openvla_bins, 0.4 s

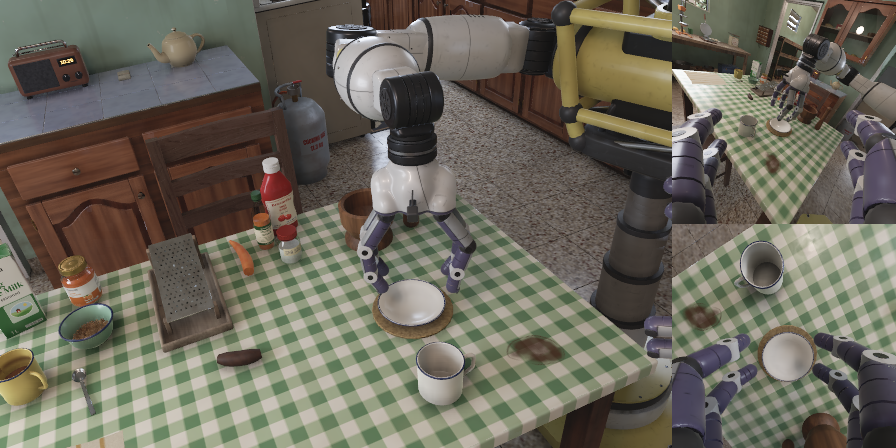R 152 95 1052, 9 88 46, -99 2 14, 105, tips 30 -68 235, 29 63 235, -29 64 235, -29 -62 235. L 467 55 761, -82 -6 58, 39 -78 48, 202, tips 29 117 235, 29 -117 234, -29 -117 234, -29 117 234. Camera 823, -10 -82 -57

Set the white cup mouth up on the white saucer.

135 146 90 115 175 159 117 128 133 128 128 127 127 128 127 127 128 130 127 128 128 128 128 128 128 255 128 128 128 128 128 128 128 128 128 128 128 128
